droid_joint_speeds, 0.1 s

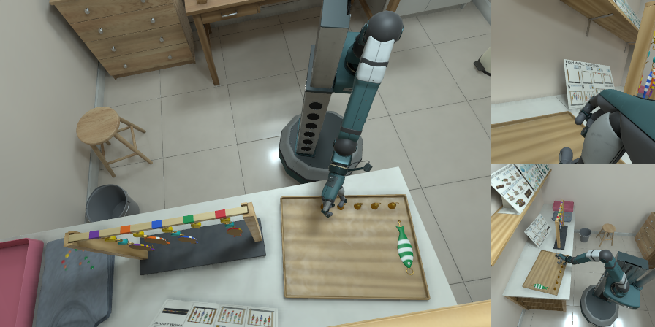R joints 98 34 109 -27 40, 0 -664 930, 31 -56 -76, -62 -73 29, 26, tips 17 18 107, 16 75 108, 6 43 74. Torso joints 568. Base. Camera -173 -929 1908, -17 37 -91, 98 19 -10

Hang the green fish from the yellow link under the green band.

[0.00, 0.00, 0.00, 0.00, 0.00, 0.73, 0.000, 0.000, 0.000, 0.000, 0.000, 0.000, 0.000, 0.000, 0.000, 0.000, 0.298, 0.000, 0.00]
